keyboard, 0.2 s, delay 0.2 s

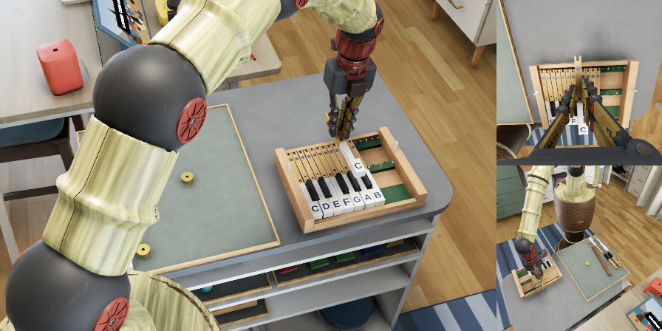R 202 908 917, -2 100 0, 96 2 27, 12. Base. Camera 1754, 0 75 66, 100 -1 0

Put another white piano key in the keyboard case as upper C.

> d18 f18 s4 x12
